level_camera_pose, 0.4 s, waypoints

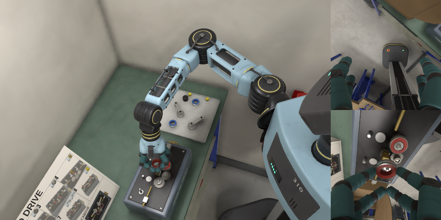R -127 933 416, -1 93 -37, 100 0 -3, 31, tips 18 -23 131, 19 24 131, -19 8 126, -19 -7 126. L 28 761 55, 0 100 0, -26 0 97, 112, tips 19 66 131, 19 -66 131, -19 -66 131, -19 66 131. Base. Camera 1978, -8 82 57, 100 10 0
R468733354499593463600500497031t500500500i500500500m500500500r500500500 L507690264500600500474500597112t500500500i500500500m500500500r500500500 B500500500

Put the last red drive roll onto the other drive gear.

R469739342502593463600500505016t500511496i500482494r500500499 L507690263500600500474500597112
